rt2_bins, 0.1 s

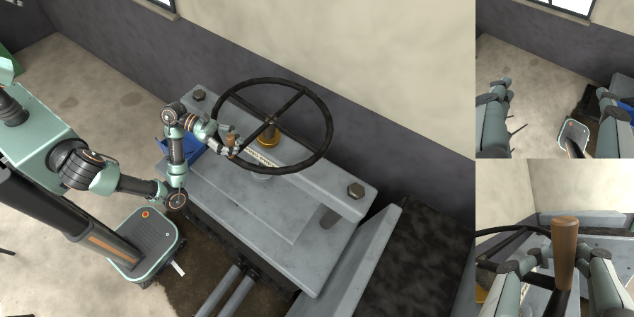R 436 -526 556, 22 -96 -16, -97 -23 0, 17, tips 0 -17 146, 12 16 147, -12 18 148. L 304 483 743, 56 29 -77, 41 -91 -4, 126, tips 0 75 145, 12 -74 147, -12 -74 147. Camera 66 -825 1247, 41 33 -85, 62 -78 0

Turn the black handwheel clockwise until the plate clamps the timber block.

0 137 146 127 135 129 139 251 128 128 128 128 128 128 128 128 128 127 129 128 128 128 128 0 128 128 128 128 128 128 128 128 128
